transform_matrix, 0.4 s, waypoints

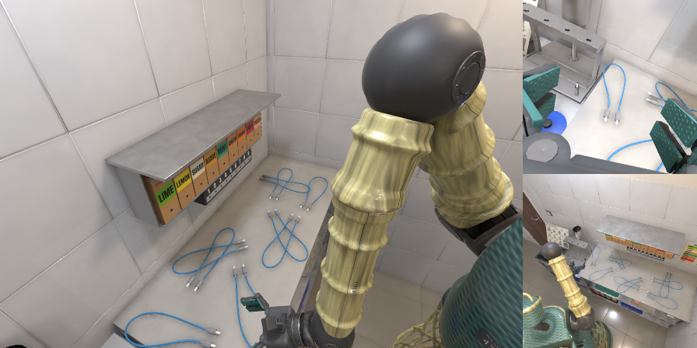R 678 -178 270, 81 -36 -45, -41 -91 0, 112. Base. Camera 665 101 919, -16 -80 -57, -98 21 -2
matrix: 0.415 -0.406 0.814 0.678 -0.182 -0.914 -0.363 -0.178 0.891 0.003 -0.453 0.270; gripper: 0.112
base: 0.000 0.000 0.000

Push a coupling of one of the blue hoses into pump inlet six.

matrix: 0.415 -0.406 0.814 0.678 -0.181 -0.914 -0.364 -0.177 0.892 0.003 -0.453 0.270
base: 0.000 0.000 -0.240
